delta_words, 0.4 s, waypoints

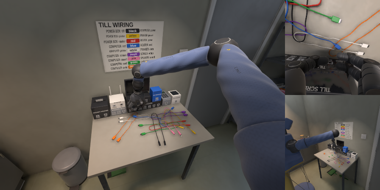R -48 605 743, -7 98 19, -94 0 -34, 19, tips 0 -22 158, 15 20 160, -15 20 160. Base. Head -17 32. Camera 1499, 0 54 84, 100 0 0

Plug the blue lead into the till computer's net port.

R left 6 up 1 near 7 ccw 31 close 1t500501500i500500500m500500500 B500499500
